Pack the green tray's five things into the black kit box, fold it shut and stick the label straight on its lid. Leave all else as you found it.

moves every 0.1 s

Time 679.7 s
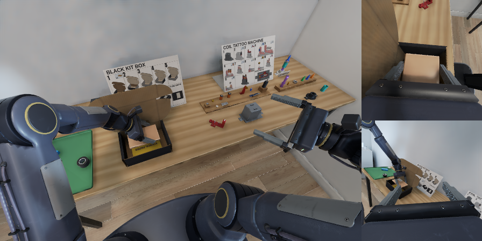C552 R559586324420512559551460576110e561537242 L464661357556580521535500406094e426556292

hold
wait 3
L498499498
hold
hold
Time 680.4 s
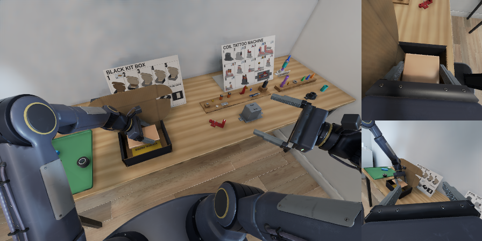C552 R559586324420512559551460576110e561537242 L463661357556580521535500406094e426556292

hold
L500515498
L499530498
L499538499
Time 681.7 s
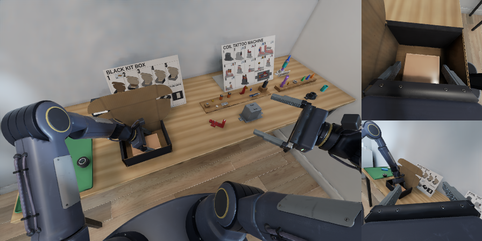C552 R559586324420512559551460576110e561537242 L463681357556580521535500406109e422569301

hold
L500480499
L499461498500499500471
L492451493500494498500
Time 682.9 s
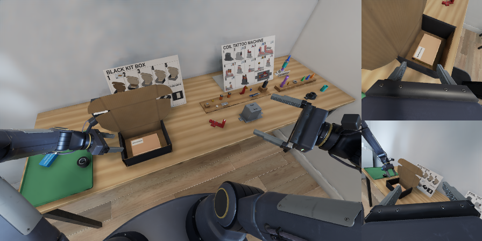C552 R559586324420512559551460576110e561537242 L425658341552576540564496423080e407550274

L445502488500492500500
L444503489500492500500
L443503490500492500500
L444503491500492500500
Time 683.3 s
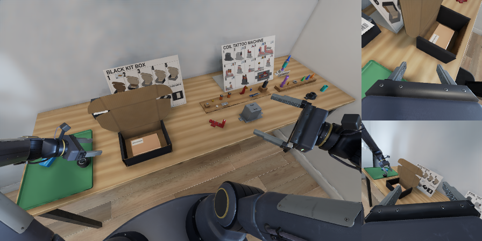C552 R559586324420512559551460576110e561537242 L401659337547575546573496432080e400552270

L443503492500492500500
L442504492500491501500
L443504493500491501500
L442504493499491501500
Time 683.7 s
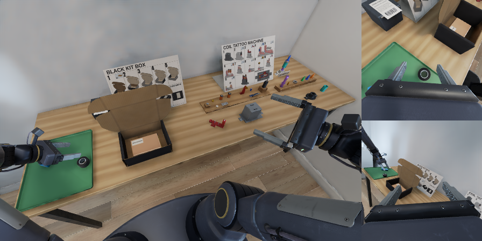C552 R559586324420512559551460576110e561537242 L376661334540576551581496441080e393558269

L443504493499491501500
L444504493500490502500
L442504491499488502500
L443506490499487502500
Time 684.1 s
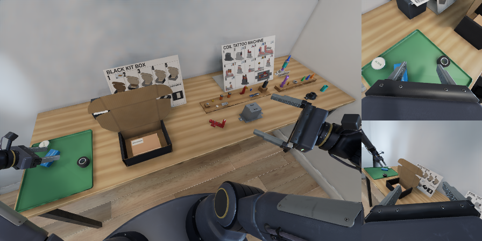C552 R559586324420512559551460576110e561537242 L352663331531578555589497455080e386565269

L444508490498486503500
L453511491497484503500
L463512493497483504500
L480509496498489503500
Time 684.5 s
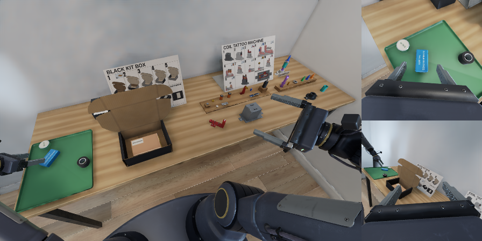C552 R559586325420512559551460576110e561537242 L333668328515581557597499475080e381572269

L494502498
hold
L501499499500499500500
hold
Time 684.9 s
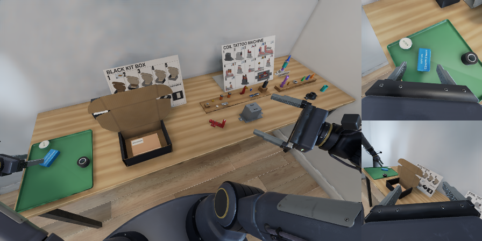C552 R559586325420512559551460576110e561537242 L333668327514581557597499477080e381572269

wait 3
L501499500
L502499501
hold
L502499500
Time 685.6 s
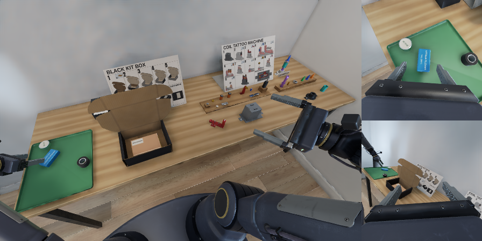C552 R559586325420512559551460576110e561537242 L333668328514581557597500477080e381572269

hold
hold
L504510504
L507521509
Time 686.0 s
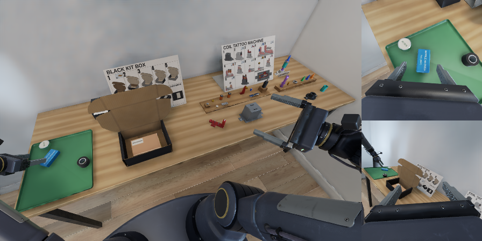C552 R559586325420512559551460576110e561537242 L334671329514581557597499477080e381573270

L508526511e499515512
L507524509
L505520506
L502516503
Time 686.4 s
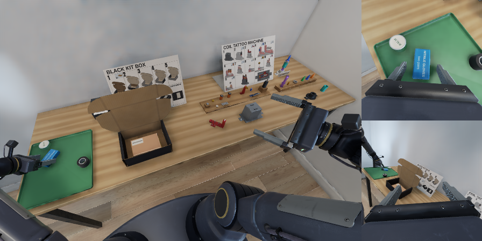C552 R559586324420512559551460576110e561537242 L336681333514581557597500477080e380579274

L501509501
hold
hold
L501498499500500500460
L501498499500500500460
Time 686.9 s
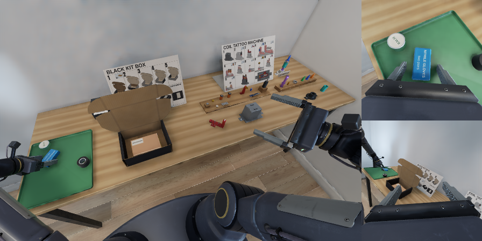C552 R559586325420512559551460576110e561537242 L337682333514581557597499477080e379581274

L501499499500500501460
hold
hold
L500499500500500500460
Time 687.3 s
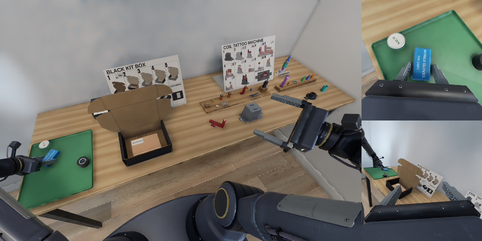C552 R559586325420512559551460576110e561537242 L337682333513581557597500477049e379580274

L500499500500500500460
L501499499500500500460
L501499499500500500490
L501499499500500500490
L500499499500500500490
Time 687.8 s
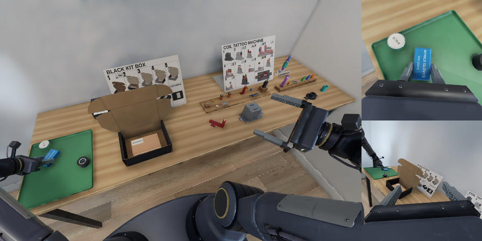C552 R559586325420512559551460576110e561537242 L337682333513581557597500477044e379581275

hold
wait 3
L501490500
L501482500
L501477499
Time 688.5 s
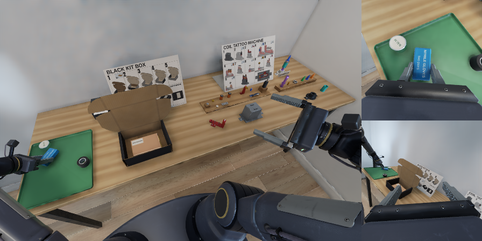C552 R559586324420512559551460576110e561537242 L337679333513581557597500477044e381578274

L501480499
L500487499
hold
L500498499
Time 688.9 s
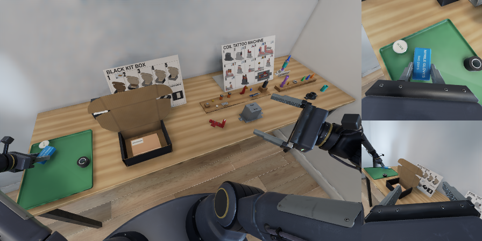C552 R559586325420512559551460576110e561537242 L337674333513581557597500477044e382575273

hold
hold
hold
L518486503501504499500
L536474506502509499500
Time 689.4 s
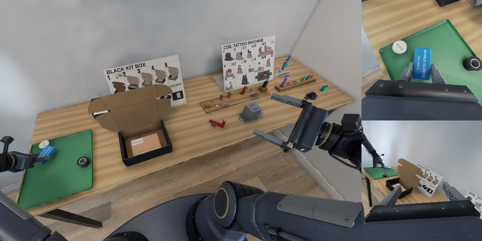C552 R559586324420512559551460576110e561537242 L339672334515581557597500475044e383573273

L548473507503514499500
L554480506503517498500
L557485505503517498500
L559486503502516498500
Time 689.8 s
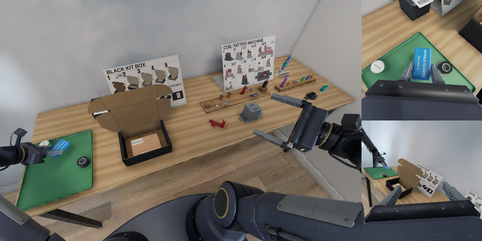C552 R559586325420512559551460576110e561537242 L361663337529578556589500455044e389562270

L558487501501515498500
L559488500501515498500
L558489499501515498500
L559489499501515499500
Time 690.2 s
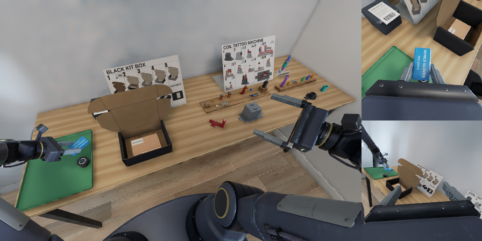C552 R559586325420512559551460576110e561537242 L385658337542576549577499437044e396555269

L559490499500516499500
L557491498500515499500
L557492499500515500500
L559493500500516500500
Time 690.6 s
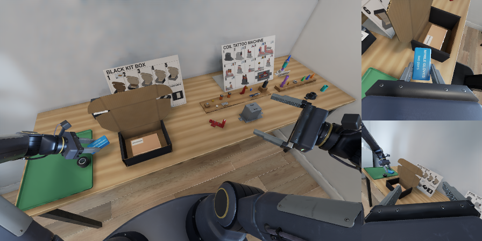C552 R559586325420512559551460576110e561537242 L407655337551576540563499423044e402550268

L558496503499517501500e520495512
L557499505499516501500e521498517
L555502509499517502500
L553506511500518503500
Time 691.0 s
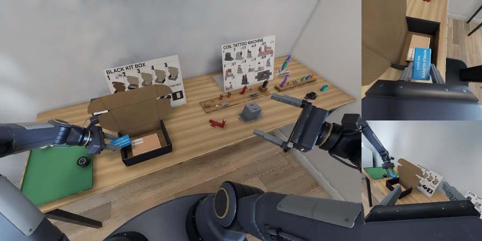C552 R559586325420512559551460576110e561537242 L434654339558578524540499408044e411549275

L545514513500518504500
L535518512500516504500
L519513507500510503500
L507504501500504501500
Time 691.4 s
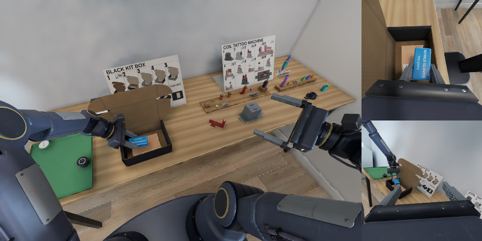C552 R559586324420512559551460576110e561537241 L449660344558581511519500402044e417554286

hold
hold
hold
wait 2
L499500499
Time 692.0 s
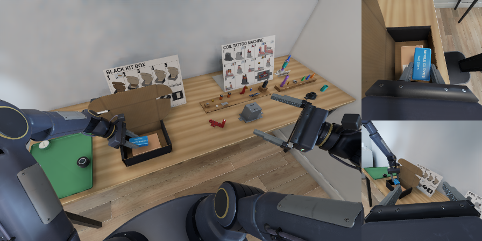C552 R559586324420512559551460576110e561537242 L449660344558581510518500402044e418554286

L498500499
hold
hold
hold
L500513499
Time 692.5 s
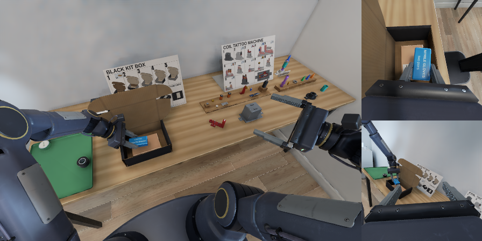C552 R559586324420512559551460576110e561537242 L448660344558581510518500402044e417554286

L500527499
L499533499
L499528500
L499522499
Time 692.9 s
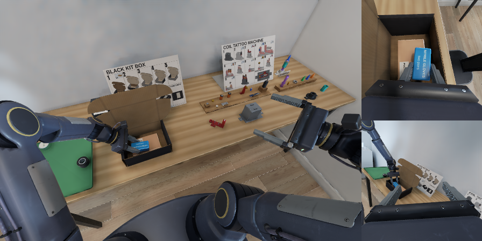C552 R559586324420512559551460576110e561537241 L448672344558581510518499402044e415561292

L500516499500501500515
L500507499
L500502499
hold
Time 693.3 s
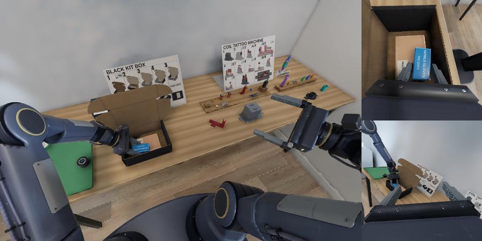C552 R559586324420512559551460576110e561537241 L448677344558581510517499402059e414565294

hold
hold
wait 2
L500480499
L499461499501500501521
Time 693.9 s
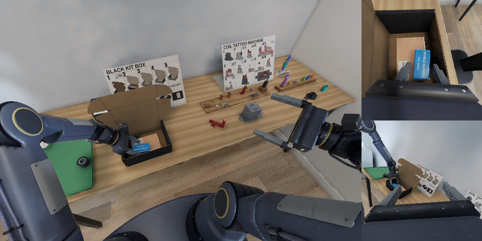C552 R559586324420512559551460576110e561537241 L448671344558581510518500402059e415563293

L492458495504503504500
L482466490506506508500
L472478485508509511500
L465488483509510512500
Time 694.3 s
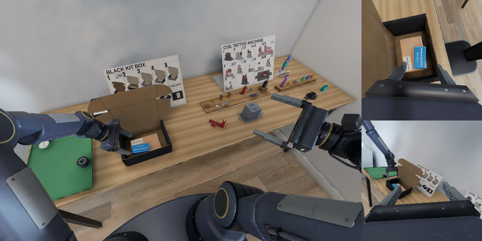C552 R559586324420512559551460576110e561537242 L439659340549586513507511401080e417551282

L459495482510511513500
L453498482509511513500
L448499484509512513500
L444500487509512513500
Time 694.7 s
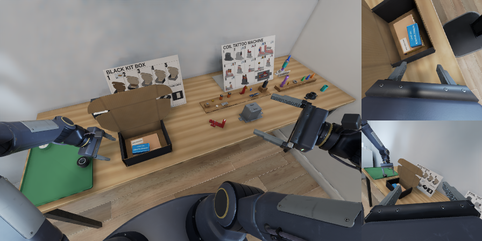C552 R559586325420512559551460576110e561537242 L419658333535592519487524404080e413546272

L442501491508512514500
L441502495507511514500
L441502500507511514500
L441501504507512514500
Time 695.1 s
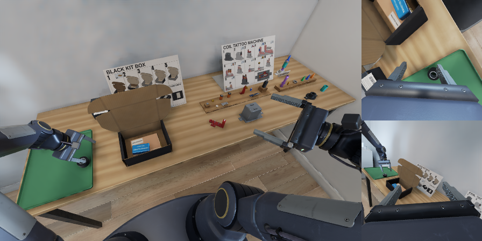C552 R559586324420512559551460576110e561537242 L394659332519595524466530411080e407547268

L442501508506512514500
L443501512506511514500
L443500515506510514500
L444500516506510515500
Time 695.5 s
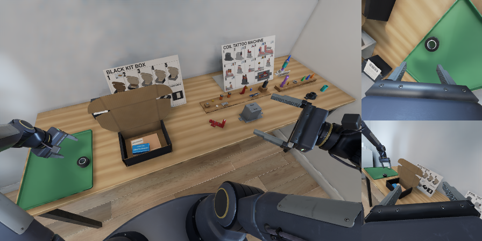C552 R559586324420512559551460576110e561537242 L370660338505595531446528421080e400552269

L443500517505510515500
L443501516505510515500
L443503516505510516500
L444504515505509517500
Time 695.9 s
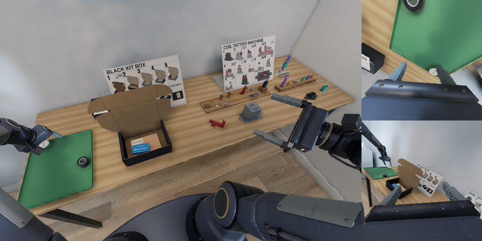C552 R559586324420512559551460576110e561537242 L345661345489592538429519432080e393560273

L448506512505508518500
L453509510505507518500
L460513509505506518500
L471514507505505517500
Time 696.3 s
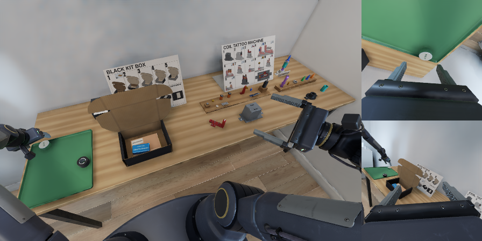C552 R559586324420512559551460576110e561537242 L326666349470584545420504440080e387569275

L485509504504503511500
hold
L501499499501500501500
hold
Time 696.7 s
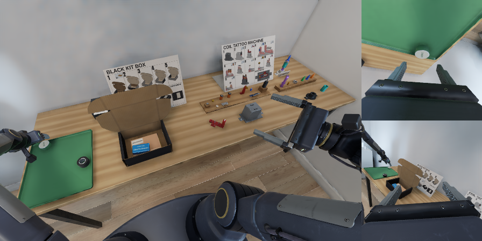C552 R559586324420512559551460576110e561537242 L324667350466581548418500442080e385572275

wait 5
L501499500
hold
hold
L501499499
hold
L500501499
L498510502
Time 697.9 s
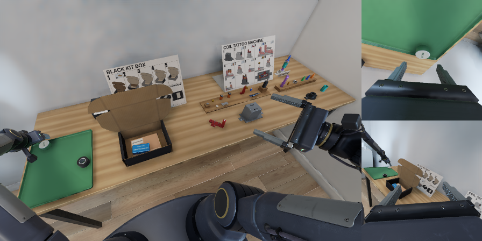C552 R559586324420512559551460576110e561537242 L324668350466581548418500442080e385572275

L496521505
L495526507
L494525506
L496520504
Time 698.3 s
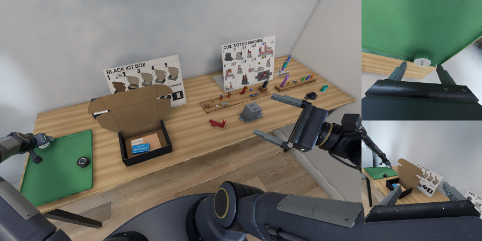C552 R559586324420512559551460576110e561537242 L322678353466581548418500442080e382581279

L498515502
L500507501
hold
hold
L501499499500500500460
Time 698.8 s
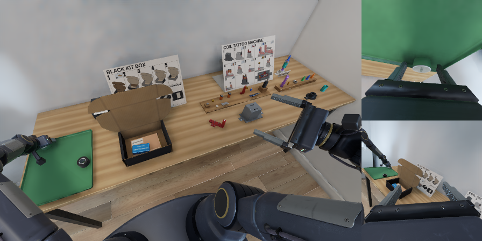C552 R559586324420512559551460576110e561537242 L321682353466581548418500442080e381585280

L500499499500500500460
L500499499500500500460
hold
L501499499500500500460
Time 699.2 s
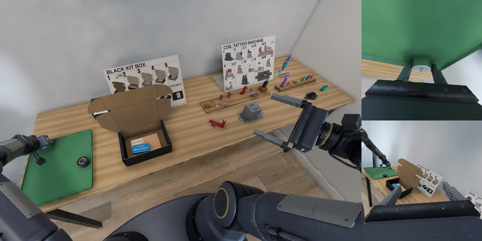C552 R559586324420512559551460576110e561537242 L321682353466581548418500442047e381585280

L501499499500500500460
L501499500500500500490
L500499500500500500490
L500499499500500500490
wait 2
